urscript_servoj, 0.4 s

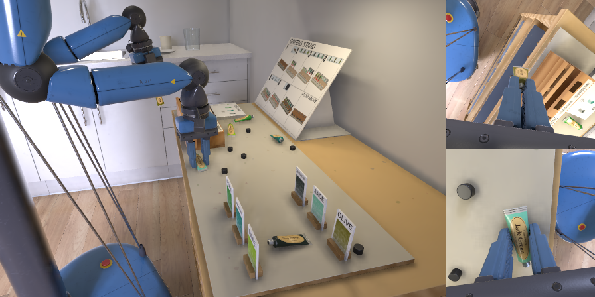R joints 7 -16 106 0 -90 -83, 329 -245 22, 0 0 -100, -97 23 0, 25. L joints -12 -11 123 0 -102 -78, 386 149 141, 17 -4 -99, 99 0 17, 8. Torso joints 778. Base. Camera -3 -861 387, 50 75 -43, 83 -56 -3
servoj([0.1171, -0.2876, 1.8538, 0.0006, -1.5647, -1.4511]) # right
rq_move(187) # right
servoj([-0.2125, -0.1957, 2.1414, 0.0009, -1.7737, -1.3622]) # left
rq_move(234) # left
set_torso([0.778])
set_base([0.000, 0.000, 0.0000])

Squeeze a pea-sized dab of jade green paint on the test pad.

servoj([0.1106, -0.2963, 1.9117, 0.0112, -1.6080, -1.3830]) # right
rq_move(194) # right
servoj([-0.2124, -0.1963, 2.1423, 0.0009, -1.7736, -1.3623]) # left
rq_move(255) # left
set_base([0.000, 0.000, -0.0001])
